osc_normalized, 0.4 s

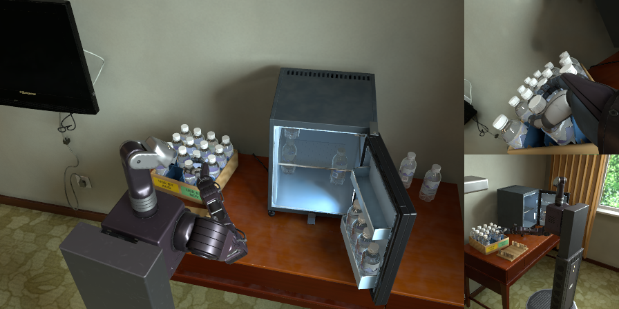R 578 167 167, 22 96 -15, 97 -22 0, 42, tips 13 12 104, 20 67 106, 5 67 105, -8 34 53, -19 34 48. Base. Camera -616 -550 1425, 69 30 -66, 38 -93 -3

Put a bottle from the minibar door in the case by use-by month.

[-0.033, -0.160, 0.204, 0.000, 0.002, -0.015, -0.05, 0.000, 0.000, 0.000, 0.000, 0.000, 0.000, 0.000, 0.000, 0.000, 0.000, -0.005, 0.007, 0.000, 0.000, 0.000, 0.000, 0.000, 0.000]
